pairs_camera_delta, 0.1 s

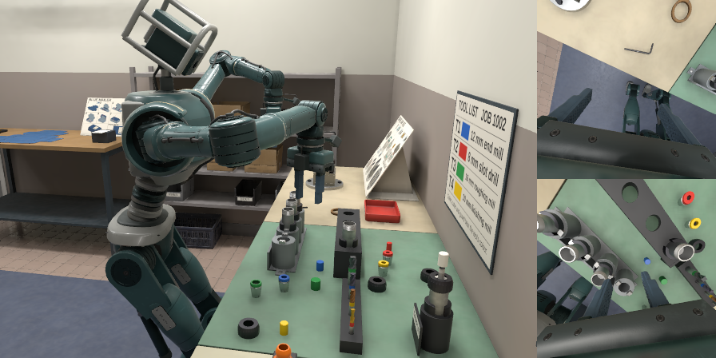R 102 43 1086, -1 96 28, 75 18 -63, 49. L 17 -136 1512, 0 96 27, 3 27 -96, 110. Base. Camera 512, 0 -96 -27

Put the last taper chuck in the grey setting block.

R: position x=+43 y=+6 z=-30 rotation rx=-0.3 ry=+0.0 rz=-0.1 | L: position x=+0 y=+0 z=+0 | base forward=+0 left=+0 turn_left=+0.0
